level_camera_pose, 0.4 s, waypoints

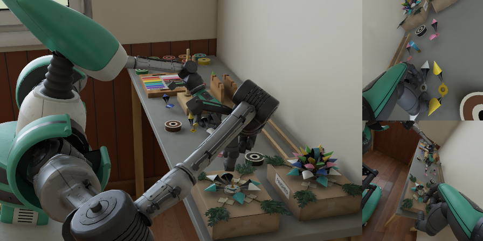R 94 520 921, -9 99 6, 1 -6 100, 13, tips 17 27 106, 17 66 108, 6 44 74, -10 40 66, -22 39 59. L 94 776 1615, 2 100 -2, -74 3 67, 16, tips 18 -25 106, 17 -69 108, 7 -43 74, -10 -40 66, -22 -39 60. Base. Camera 774, 0 42 91, 100 0 0
R524630480491599506501494600013t500500500i500500500m500500500r500500500l500500500 L524694654502600498426503567016t500500500i500500500m500500500r500500500l500500500 B500500500

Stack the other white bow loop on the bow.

L524695654503600498426503567010t500495501i500505500r500499499
